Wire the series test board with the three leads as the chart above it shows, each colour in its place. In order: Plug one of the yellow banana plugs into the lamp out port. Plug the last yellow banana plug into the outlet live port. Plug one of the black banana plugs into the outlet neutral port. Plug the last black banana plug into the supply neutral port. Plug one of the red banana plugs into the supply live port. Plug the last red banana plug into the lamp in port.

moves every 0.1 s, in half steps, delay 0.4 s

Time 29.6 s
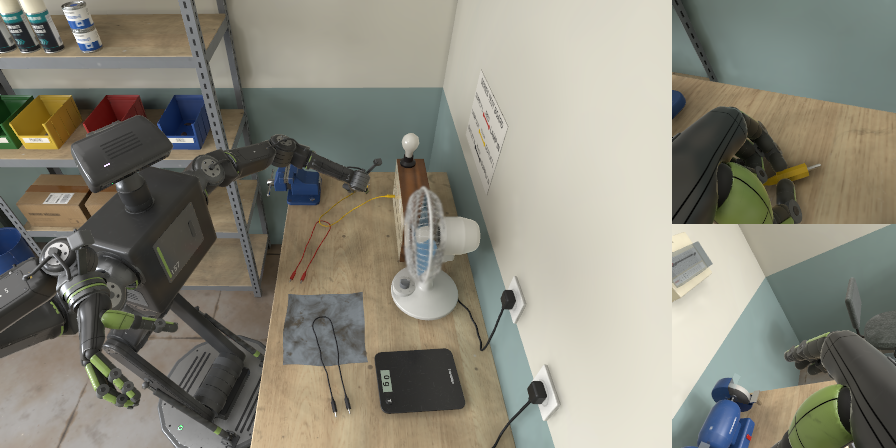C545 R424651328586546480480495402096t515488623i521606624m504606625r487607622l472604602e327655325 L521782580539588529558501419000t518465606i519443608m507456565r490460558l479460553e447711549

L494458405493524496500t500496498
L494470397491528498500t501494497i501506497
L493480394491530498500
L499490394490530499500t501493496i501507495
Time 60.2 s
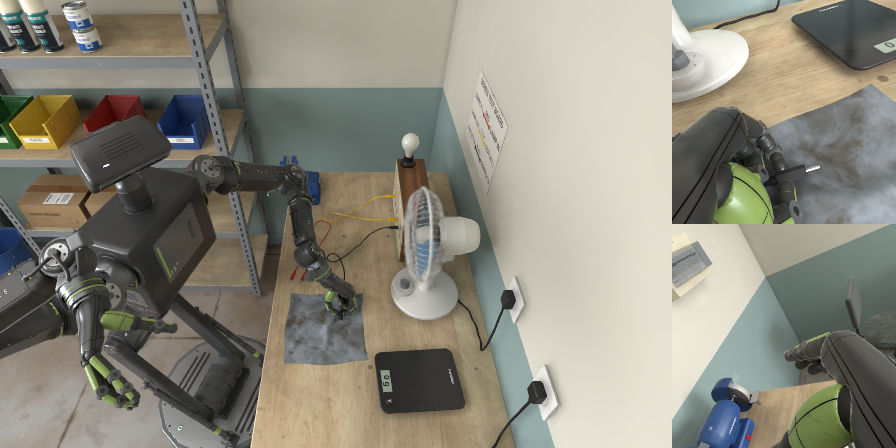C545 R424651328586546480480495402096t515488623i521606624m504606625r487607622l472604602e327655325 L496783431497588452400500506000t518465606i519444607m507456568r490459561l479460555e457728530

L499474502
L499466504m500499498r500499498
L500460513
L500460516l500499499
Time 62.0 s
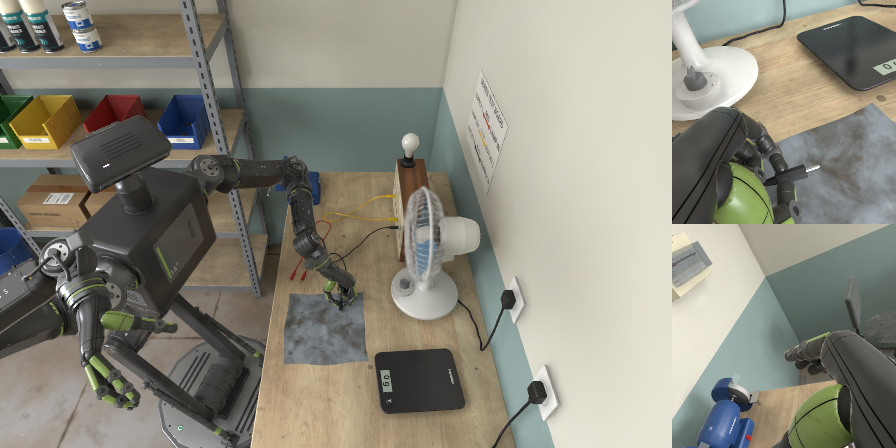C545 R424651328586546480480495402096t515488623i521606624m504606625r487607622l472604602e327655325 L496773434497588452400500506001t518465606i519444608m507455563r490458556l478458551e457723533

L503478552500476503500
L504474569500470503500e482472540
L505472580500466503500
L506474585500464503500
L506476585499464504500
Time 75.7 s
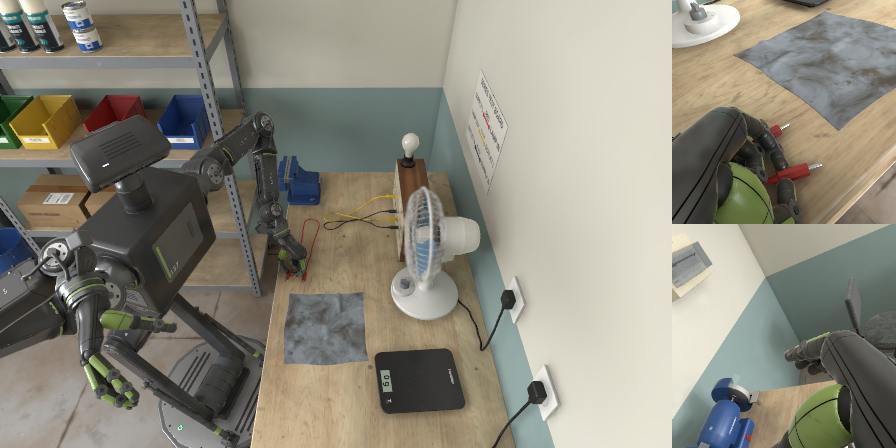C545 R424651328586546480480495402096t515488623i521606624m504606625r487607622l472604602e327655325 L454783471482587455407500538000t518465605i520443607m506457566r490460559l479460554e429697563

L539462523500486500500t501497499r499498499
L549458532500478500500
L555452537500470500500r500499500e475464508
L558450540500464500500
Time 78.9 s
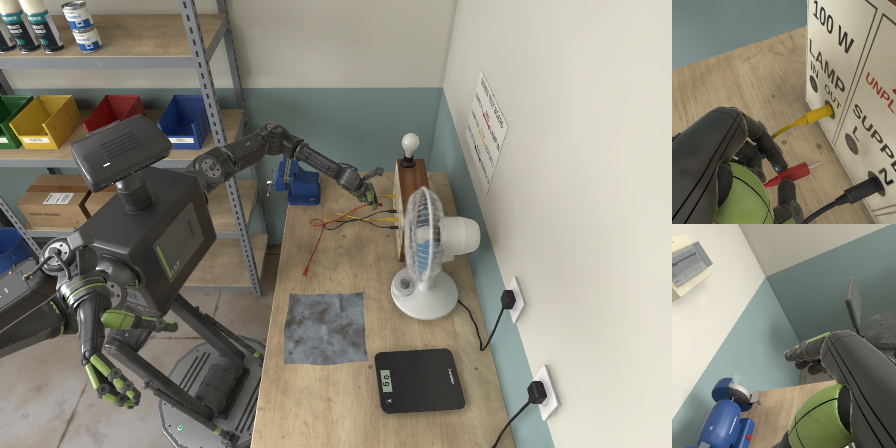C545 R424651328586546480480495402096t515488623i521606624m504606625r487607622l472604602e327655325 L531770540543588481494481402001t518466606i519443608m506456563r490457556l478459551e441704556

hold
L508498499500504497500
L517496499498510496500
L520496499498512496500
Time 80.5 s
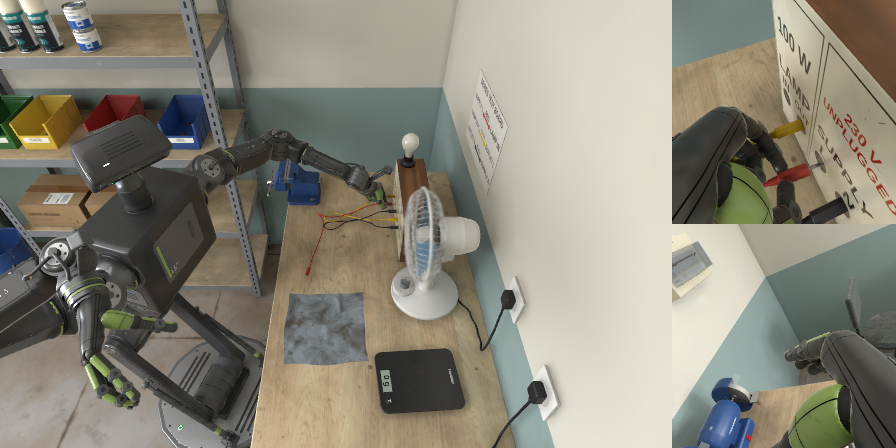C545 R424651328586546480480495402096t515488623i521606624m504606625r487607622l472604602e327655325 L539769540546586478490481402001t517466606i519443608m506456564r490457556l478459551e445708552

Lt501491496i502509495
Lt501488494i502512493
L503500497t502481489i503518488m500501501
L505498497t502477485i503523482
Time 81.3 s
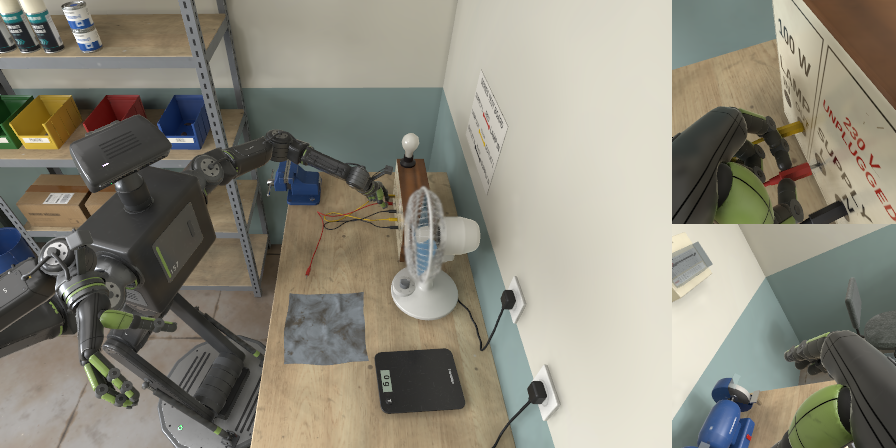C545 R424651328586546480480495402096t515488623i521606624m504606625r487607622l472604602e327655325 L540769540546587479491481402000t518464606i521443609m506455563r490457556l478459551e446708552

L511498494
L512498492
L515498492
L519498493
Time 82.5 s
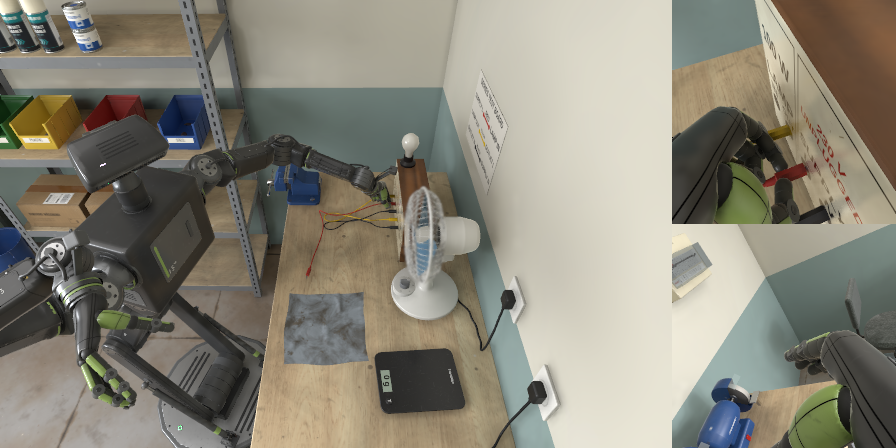C545 R423651328587546480480495402096t515488623i521606624m504606625r487607622l472604602e327654325 L543769540546587481493482402000t516464606i518443609m506455563r490457556l478459551e449710548

hold
L496500499
hold
hold
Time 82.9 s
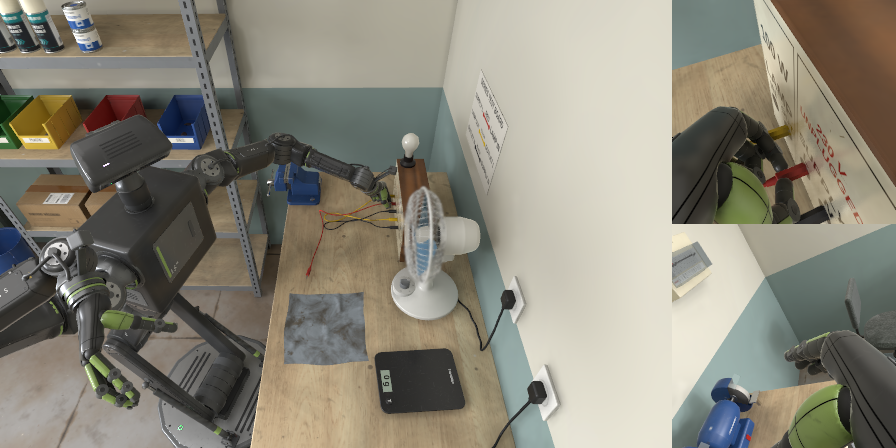C545 R424651328586546480480495402096t515488623i521606624m504606625r487607622l472604602e327655325 L543769540546586480491482402000t517464606i518443609m506455563r490457556l478459551e448709549

L498500499t501487493i502514492
L498498499500500500500t499500500i500501500
L500498500t499502500i499498500
L501496498498500499500t499501500i498500499
L497490500t500502499i499498499
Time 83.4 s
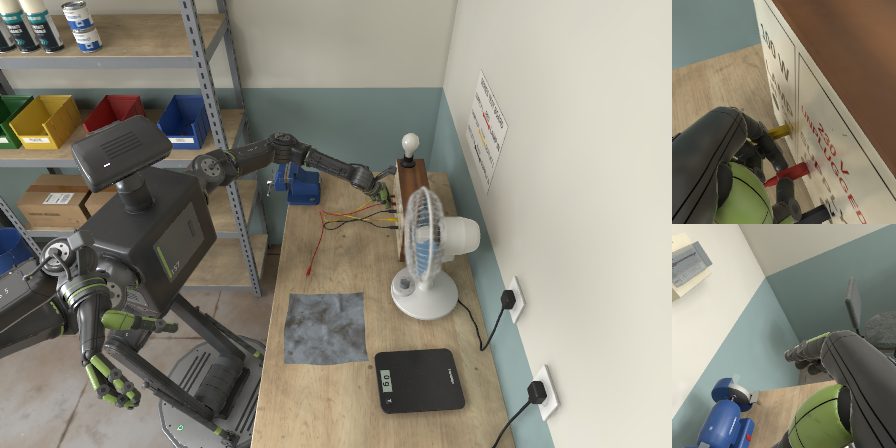C545 R424651328586546480480495402096t515488623i521606624m504606625r487607622l472604602e327655325 L543769540546586479491482402000t518464606i519443609m506455563r490457556l478459551e448709550

L492478501t501500499i500500499
L480462501t500507502i499491499m500501504r500502502l500501502
L467450498500502500500t500506501i499492498m500501506r500501504l500501503
L453450484500512500500i499494499m500500507l501503504
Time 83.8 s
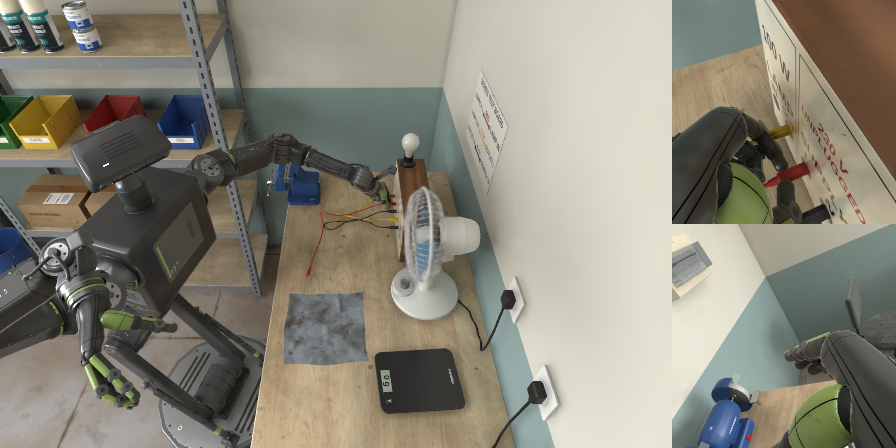C545 R424651328586546480480495402096t515488623i521606624m504606625r487607622l472604602e327655325 L543768539546586480491482402002t517465606i518441610m506455563r490457556l478459551e448709550

L443458465501522498500i500499499m500500506r500501506l501501505
L435470447504534498500i500501500m500500505
L431480436506544500500m500500504r500501505l500500503
L430490432506552500500r500500502
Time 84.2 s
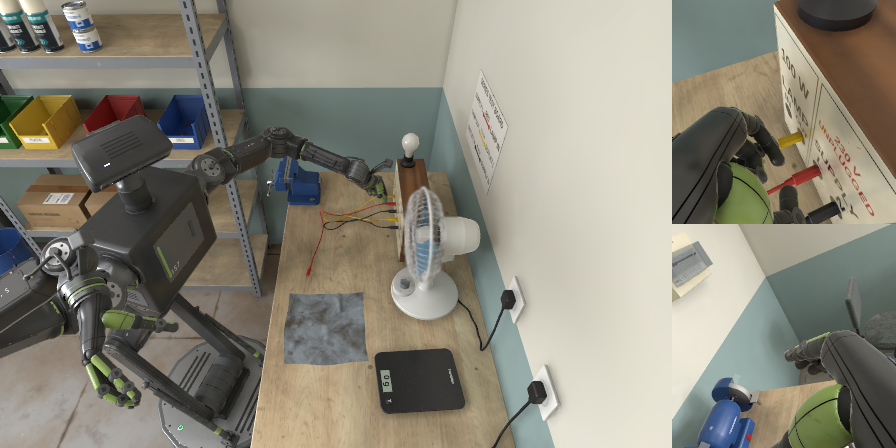C545 R424651328586546480480495402096t515488623i521606624m504606625r487607622l472604602e327655325 L538760539546586479490482402011t518471607i518434608m506457567r490459559l478460554e444705553

L429498429504554498500r500500502l500500502
L432506426504556495500
L433510427504556495500
L433514427504556495500
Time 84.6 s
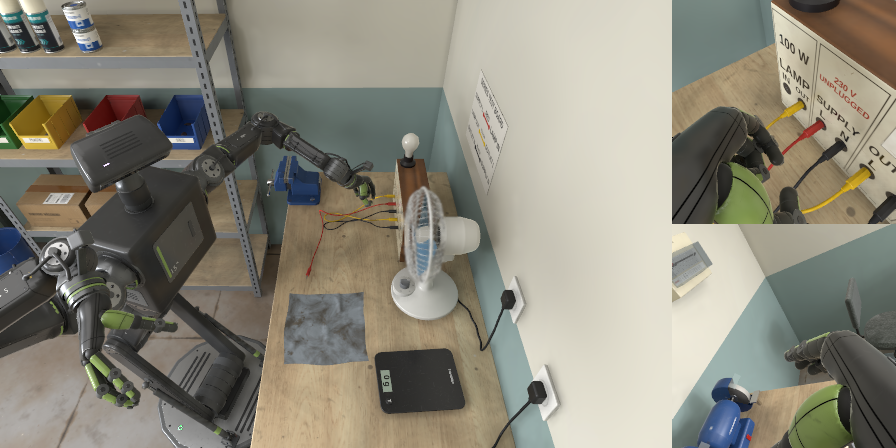C545 R424651328586546480480495402096t515488623i521606624m504606625r487607622l472604602e327655325 L524755527540587470463485408012t518472607i518434608m506456573r490460565l478461558e435696560

L436516427504554495500
L436520427503554497500
L437524430503554497500
L437528430502556494500
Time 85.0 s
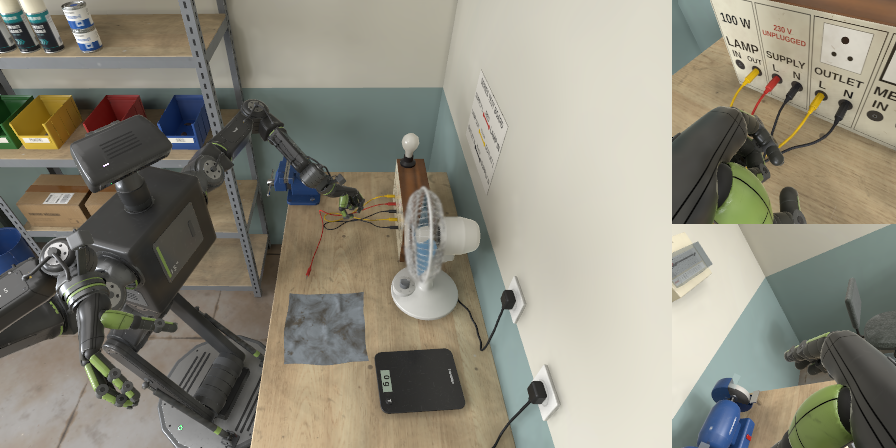C545 R424651328586546480480495402096t515488623i521606624m504606625r487607622l472604602e327655325 L508756511527587459429490431012t518472607i517434608m506456574r490460566l478461560e427687564

L435532431502554494500
L435536434500554494500
L437540435500554494500
L444542449500550494500
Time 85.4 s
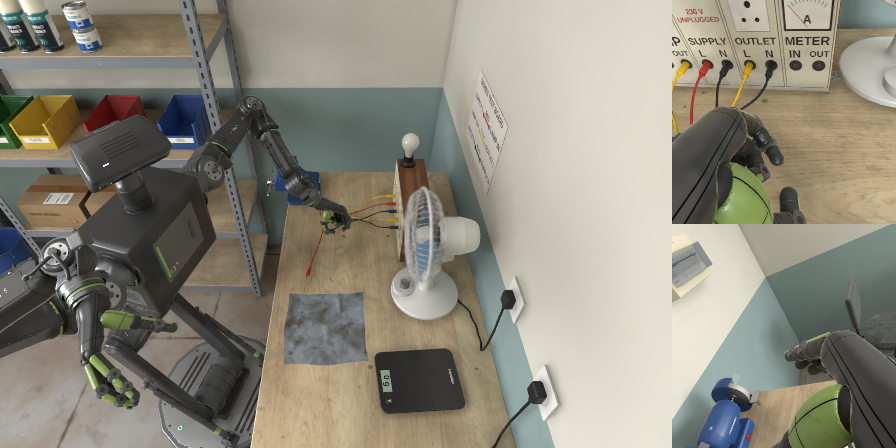C545 R424651328586546480480495402096t515488623i521606624m504606625r487607622l472604602e327655325 L493761495511587453407493465012t518472607i517434608m506456574r490460566l478461560e425684565

L453540462500546494500
L467532480500536497500
L478524492500526500500
L490512497498514499500
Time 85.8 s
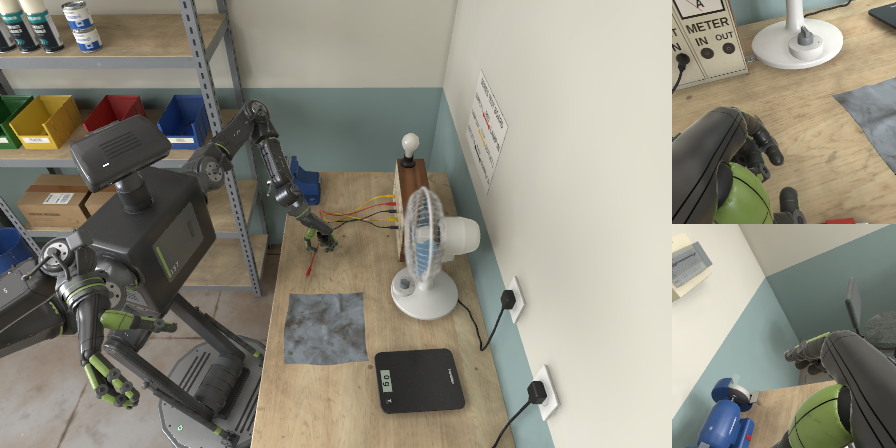C545 R424651328586546480480495402096t515488623i521606624m504606625r487607622l472604602e327655325 L478769481496587452400498505012t518472607i518434608m506456574r490460566l478461560e426688564

hold
L500500500
hold
hold
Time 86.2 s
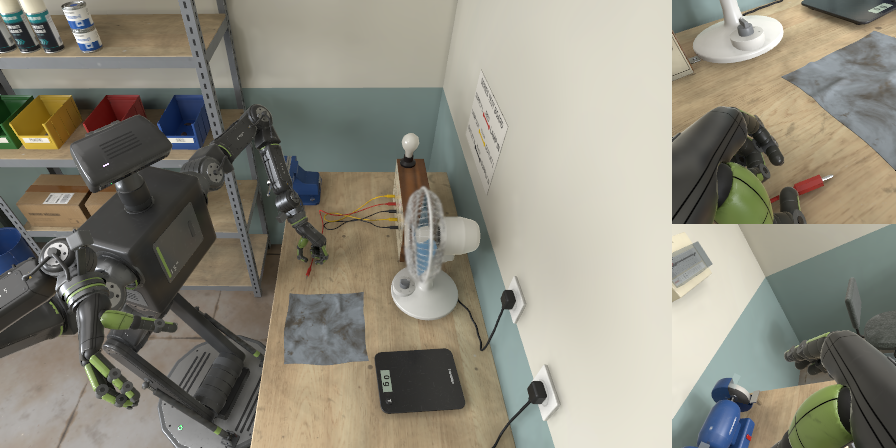C545 R424651328586546480480495402096t515488623i521606624m504606625r487607622l472604602e327655325 L471776477486587453404500529012t518472607i517434608m506456574r490460566l478461560e428691564

hold
hold
L503498500
hold
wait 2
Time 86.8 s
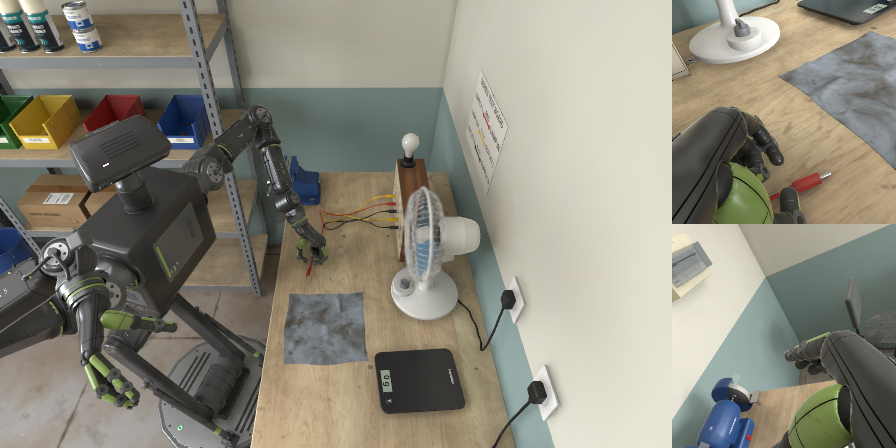C545 R424651328586546480480495402096t515488623i521606624m504606625r487607622l472604602e327655325 L471776477486587453404501529012t518472607i517434608m506456574r490460566l478461560e428692564

L495516488502502501500
L490532478
L492532482503502500500
L498524493
L500518500500500500500
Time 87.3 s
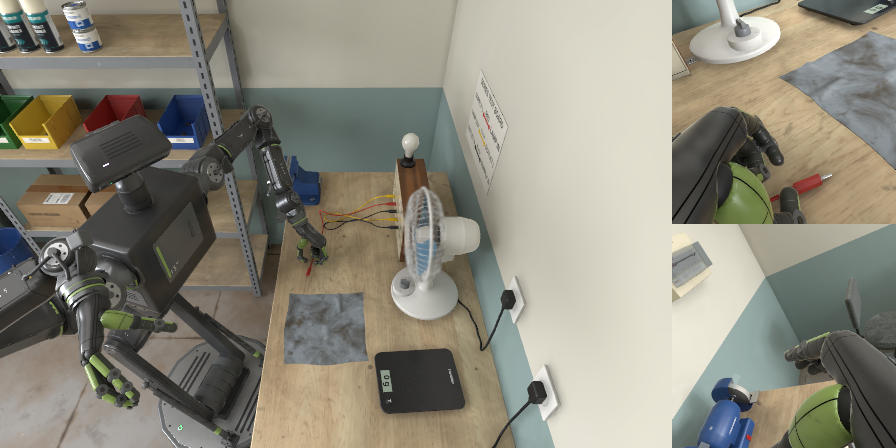C545 R424651328586546480480495402096t515488623i521606624m504606625r487607622l472604602e327655325 L471776477486587453404501529012t518472607i517434608m506456574r490460566l478461560e428692564

L500512500
Lt499500500
Lt499495500i500505500
hold
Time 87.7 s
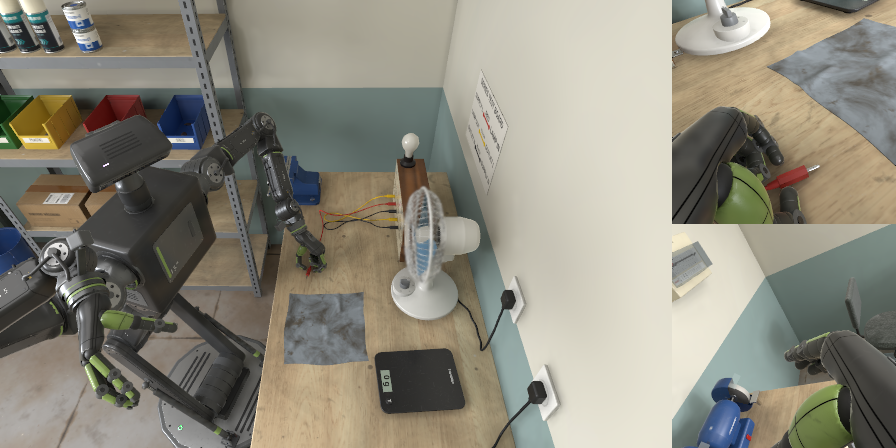C545 R424651328586546480480495402096t515488623i521606624m504606625r487607622l472604602e327655325 L470783474485588455405500531012t518472607i517434608m506456574r490460566l478461560e431698562

Lt499496501
L499508502t499498501i500504501
Li500504501
Lt499502501i501504501
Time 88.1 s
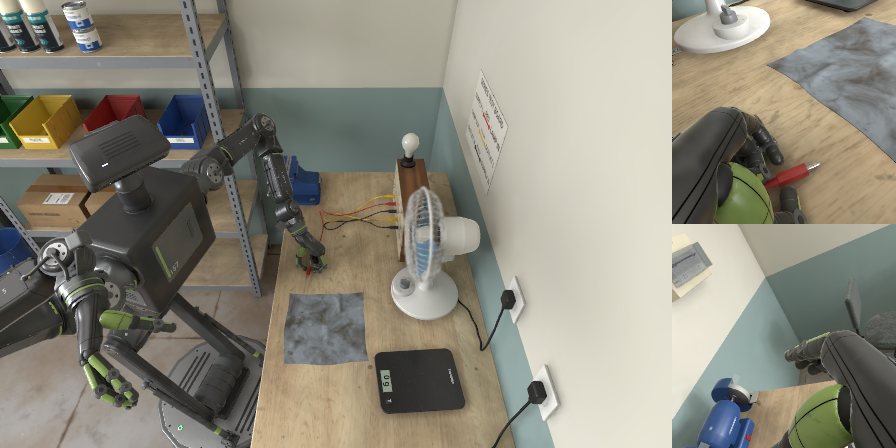C545 R424651328586546480480495402096t515488623i521606624m504606625r487607622l472604602e327655325 L470783474485588454405500531011t518472606i518435607m506456574r490460566l478461560e431699562

Lt499504500i501505500
hold
Li500504501
Lt499500501i499500500
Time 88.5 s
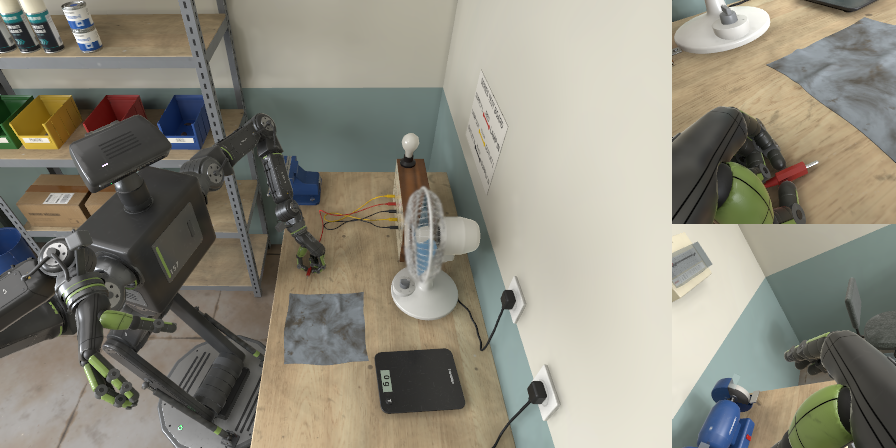C545 R424651328586546480480495402096t515488623i521606624m504606625r487607622l472604602e327655325 L470783474485588454405500531004t519468606i518440607m506456574r490460566l478461560e431699562

Lt499496500i500503499m500500498r500500498l501500498
Lt500492498i501506497m500500497r500500497
Lt500491497i502508496m500500497l501500497
Lt500492497m500500497r500500497
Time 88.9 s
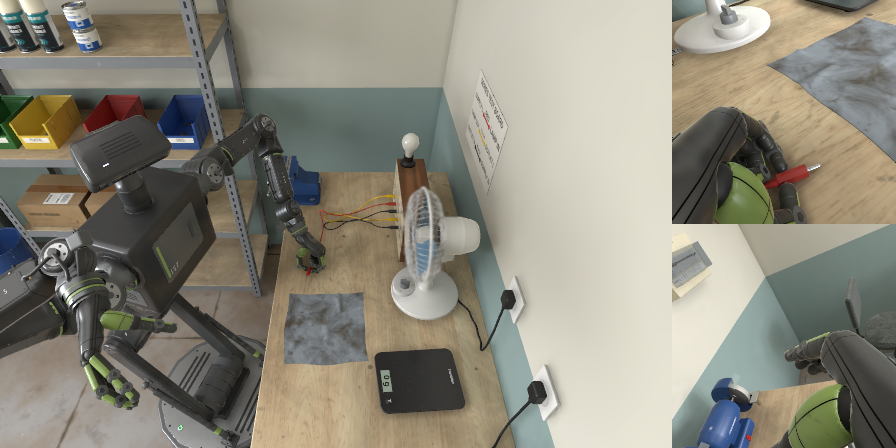C545 R424651328586546480480495402096t515488623i521606624m504606625r487607622l472604602e327655325 L470783474485588454405500531004t519470605i519444607m506456574r490460566l478461560e431699562

Li501509496m500500497r500500497l501500497
Lm500500497r500500497
hold
Lm500500497r500500497l500500498
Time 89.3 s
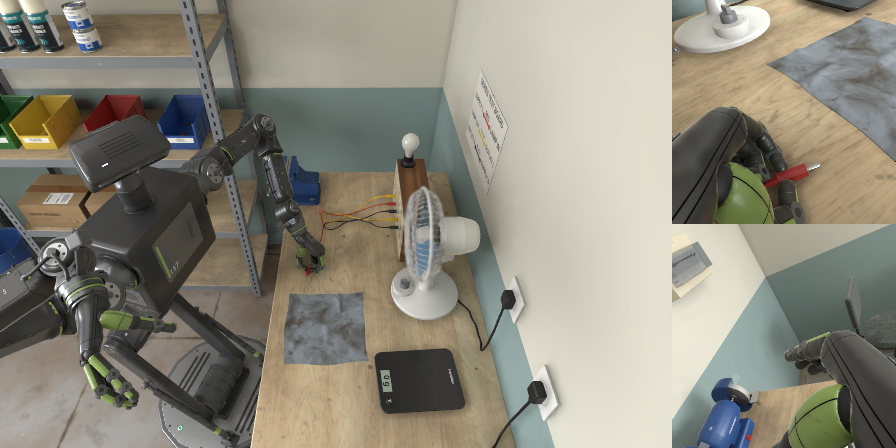C545 R424651328586546480480495402096t515488623i521606624m504606625r487607622l472604602e327655325 L470783474485588454405500531001t519466605i519444607m506456571r490460564l479461558e431699562

hold
L502498501
L500488503m500500497r500499498l500499498
L500476500t500494497i502508496
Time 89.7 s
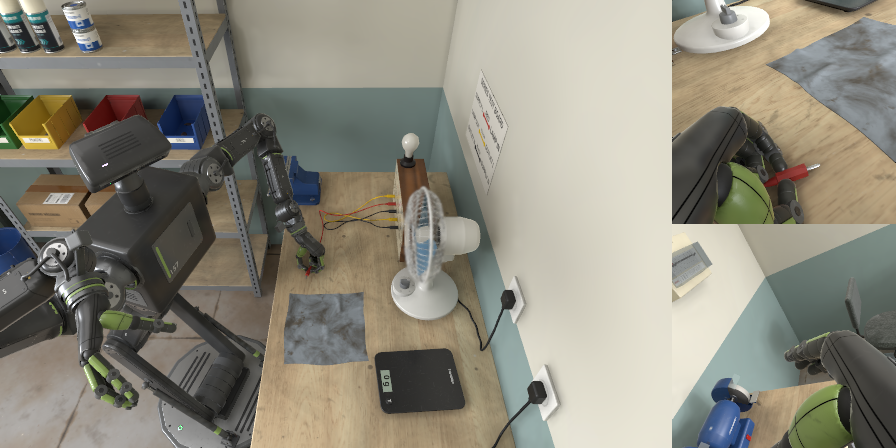C545 R424651328586546480480495402096t515488623i521606624m504606625r487607622l472604602e327655325 L470783474485588454405500531000t519466605i519444607m506456567r490460560l479461554e431699562

L502468501t499497498i501505497m500499498
L508460512500494500500t500498499i501504498m500499499r500499499l500499499
L518454526500488500500r499498499
L523450538500478500500
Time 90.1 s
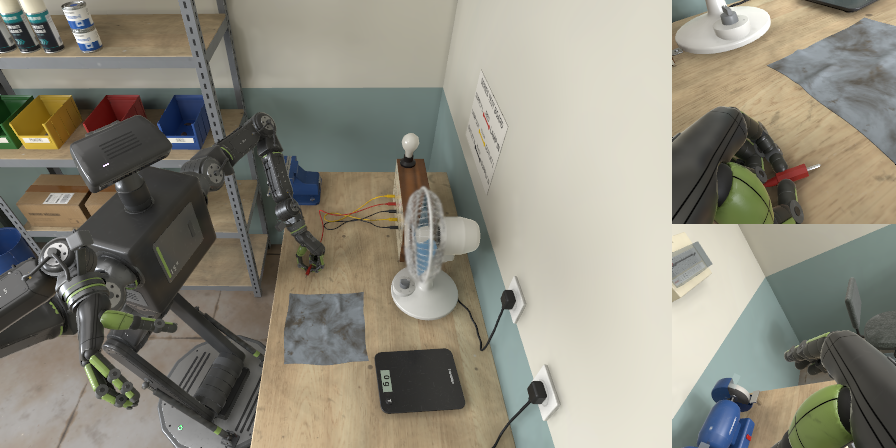C545 R424651328586546480480495402096t515488623i521606624m504606625r487607622l472604602e327655325 L470782474485588454405500531000t519466606i519444608m506456564r490460558l479460552e431698562

L528448548500470500500e468452510
L532450551500468500500
L534454553499466502500
L532458554499464502500
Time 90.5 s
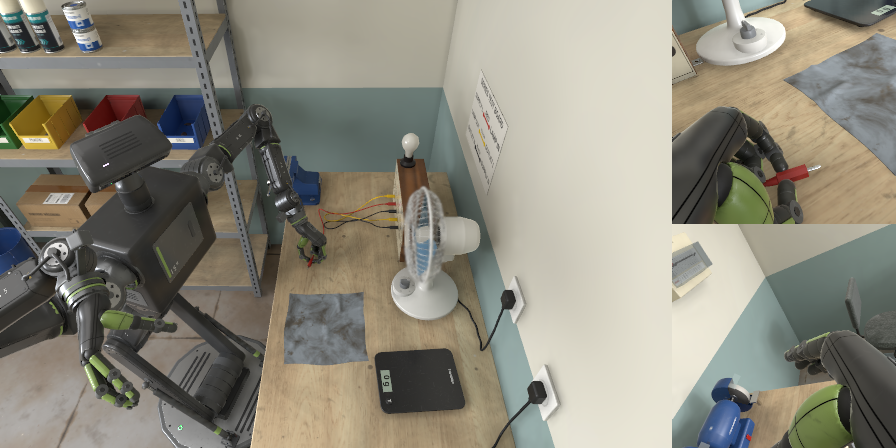C545 R424651328586546480480495402096t515488623i521606624m504606625r487607622l472604602e327655325 L473773478488588454403500524001t518466606i519444608m506455563r490458556l478459551e428691564

L537460555497462500500
L538466557497464500500
L539470559499464502500
L540474561497464503500
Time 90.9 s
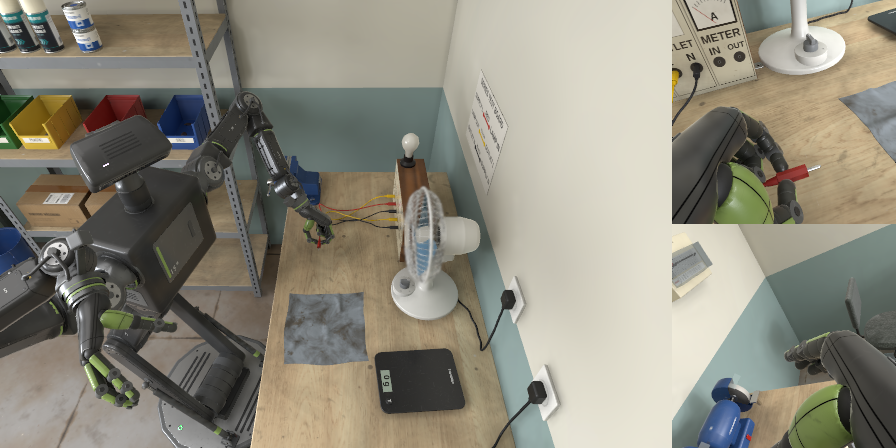C545 R424651328586546480480495402096t515488623i521606624m504606625r487607622l472604602e327655325 L480763489500588452400499499001t518466606i519444608m506455563r490458556l478459551e421681566

L541480559497464503500
L542488562497464503500
L540494564497464503500
L537500564498464506500
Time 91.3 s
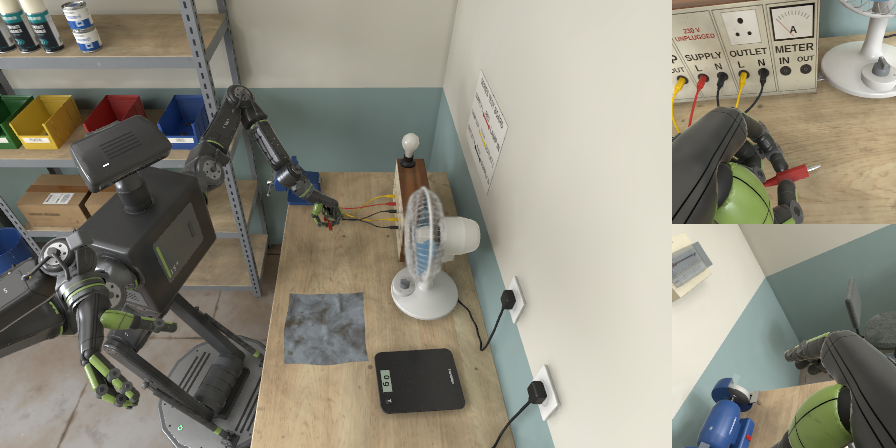C545 R424651328586546480480495402096t515488623i521606624m504606625r487607622l472604602e327655325 L489756502513587452404498471001t518466606i519444608m506455563r490458556l478459551e416675566

L537506564498464506500
L535512564498464506500
L536516563498464506500
L536520563498464506500
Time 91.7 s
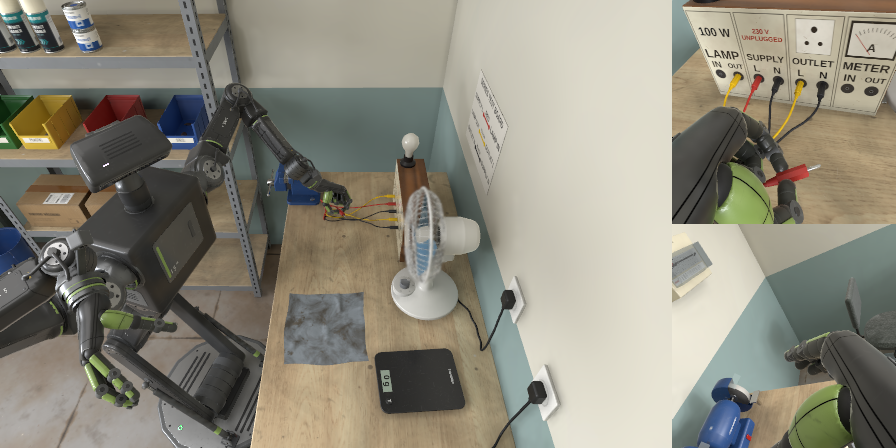C545 R424651328586546480480495402096t515488623i521606624m504606625r487607622l472604602e327655325 L499754518524586456417494444001t519466606i519444608m506455563r490458556l478459551e415674566

L536522563498464506500
L537524561498464506500
L538524557498464506500
L541524556499464504500i501505497m500500501
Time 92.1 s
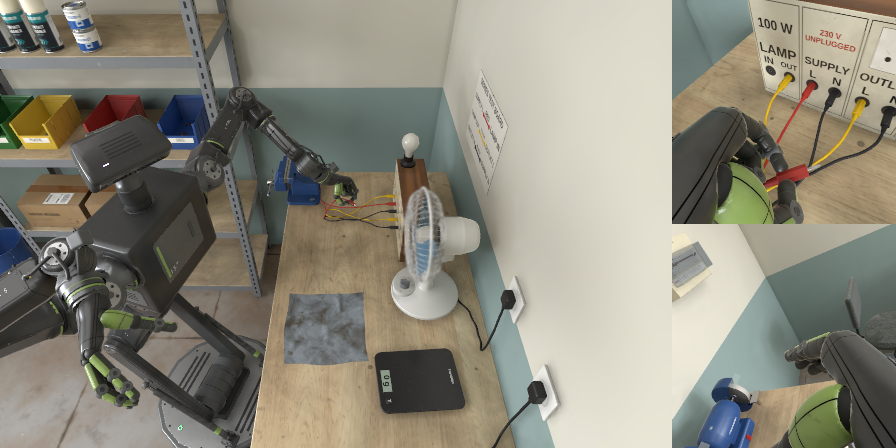C545 R424651328586546480480495402096t515488623i521606624m504606625r487607622l472604602e327655325 L507757530530587460433490426001t519466606i519444608m506455563r490458556l478459551e417676566

L542522555499464504500t500497498i501506497
L548520552497464503500t500496497i501507496m500499500r500499500
L550520549497462503500t500495497i501508496m500500499
L547516540499464502500t500494496i501509495
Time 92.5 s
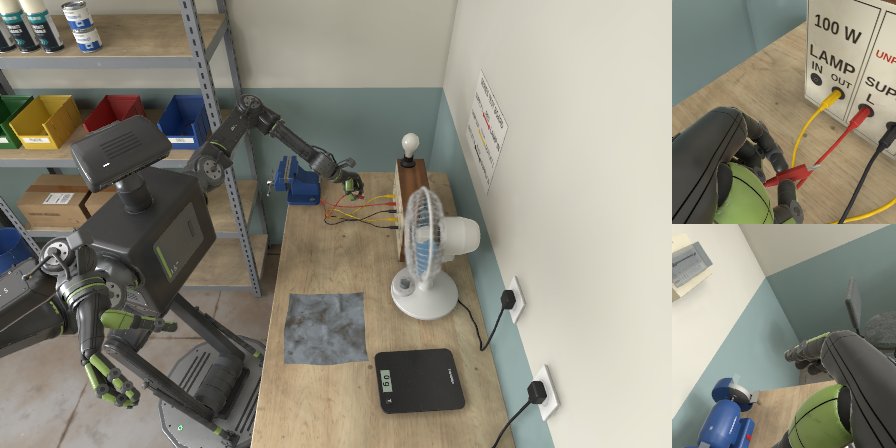C545 R424651328586546480480495402096t515488623i521606624m504606625r487607622l472604602e327655325 L517763546537588469459485410001t519466606i519444608m506455563r490458556l478459551e425685565

L544510532499468502500t500493496
L533506523499476502500i502509495r500500499
L521502513500482500500
L510498506t500494497i502508496
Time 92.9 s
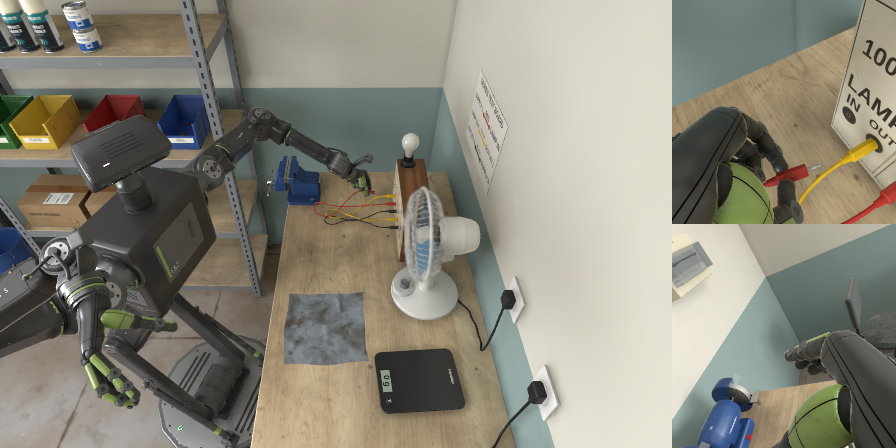C545 R424651328586546480480495402096t515488623i521606624m504606625r487607622l472604602e327655325 L526768556542588477482483403001t519466606i519444608m506455563r490457556l478459551e431694562

Lt500497498i501505497l500499500
L498498499500498500500t500498499
hold
Lm500500501
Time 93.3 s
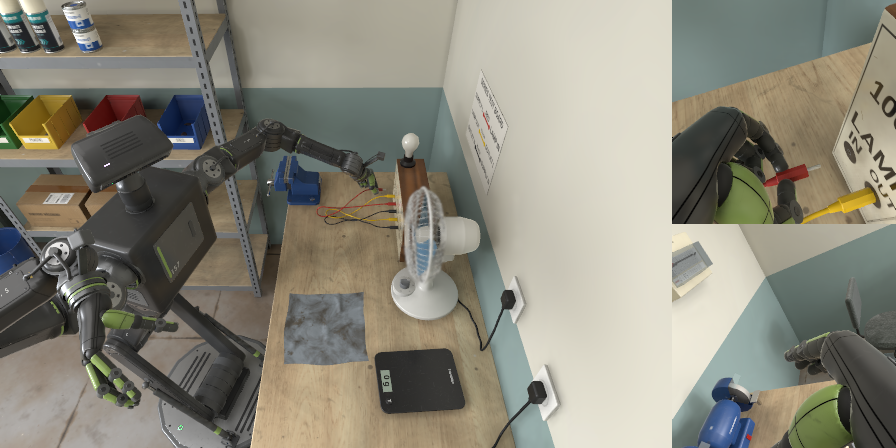C545 R424651328586546480480495402096t515488623i521606624m504606625r487607622l472604602e327655325 L533769561544588483499482402001t518466606i519444608m506455563r490457556l478459551e439702558

Lr500500501l501501501
hold
L498496499
L497496497
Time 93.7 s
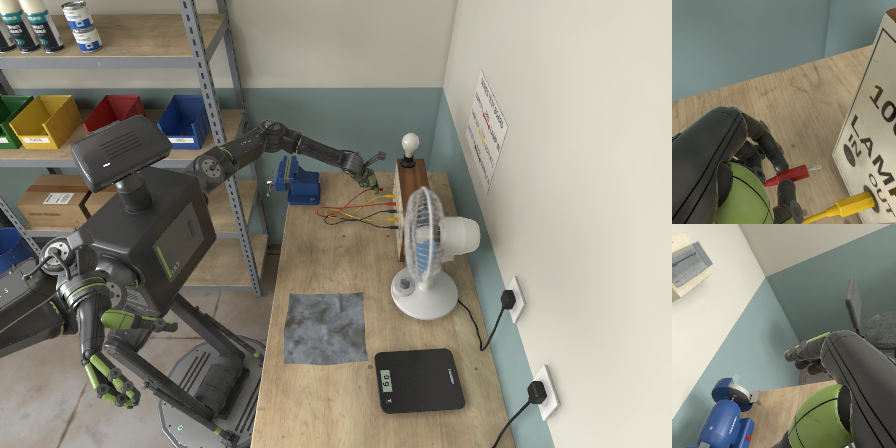C545 R424651328586546480480495402096t515488623i521606624m504606625r487607622l472604602e327655325 L533769561544588484500482402001t518466606i519444608m506455563r490457556l478458551e439702557

hold
hold
hold
L508498499498502499500
L518498500
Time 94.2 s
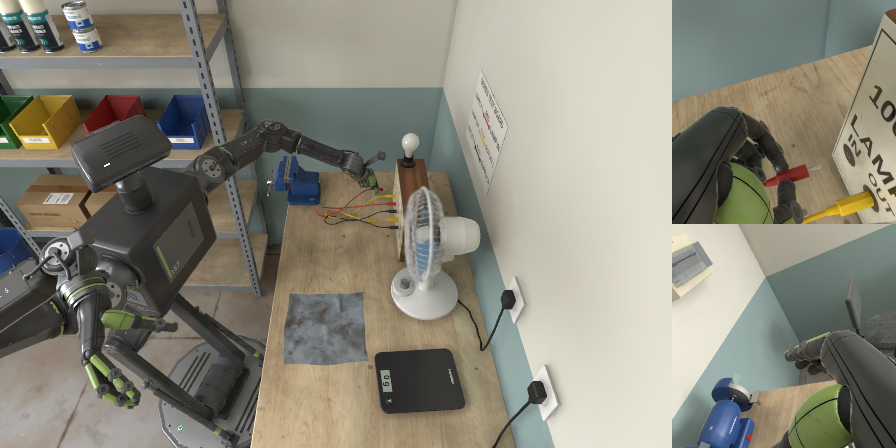C545 R424651328586546480480495402096t515488623i521606624m504606625r487607622l472604602e327655325 L533769560545588484500482402001t518466606i519444608m506455563r490457557l478459552e439702557

L521498500
L520498499500498497500
L517498499
L513498500
L508498499
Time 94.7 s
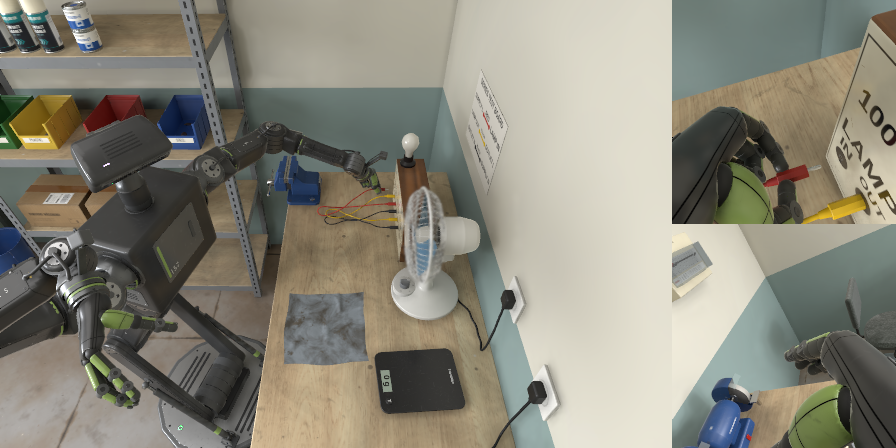C545 R424651328586546480480495402096t515488623i521606624m504606625r487607622l472604602e327655325 L536769561545588482499481402001t518466606i519444608m506455563r490457557l478459552e440703557

L506496500
L505496497
L505496497
L506496500
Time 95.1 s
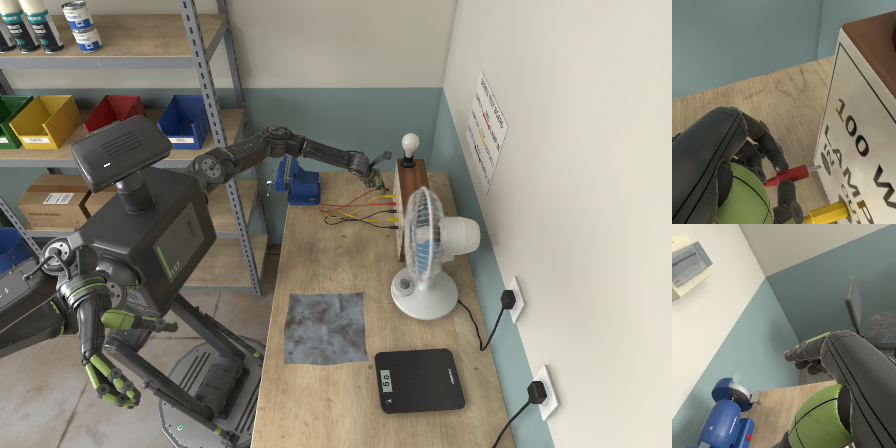C545 R424651328586546480480495402096t515488623i521606624m504606625r487607622l472604602e327655325 L539769561546587483499481402001t518466606i519444608m506455563r490457557l478459552e443705554

L506498500
hold
Lt501497498
L501496498t501496498r500500499
